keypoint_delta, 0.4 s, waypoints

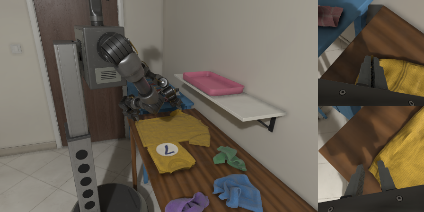R -167 674 1381, 24 82 51, 94 -7 -34, 27. L 172 649 1541, 46 79 41, 67 0 -74, 3. Base. Camera 699, 0 38 93, 100 -1 0

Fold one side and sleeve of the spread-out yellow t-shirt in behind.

R498503499499500501500500502 L500501500503499497497499503 B500500500
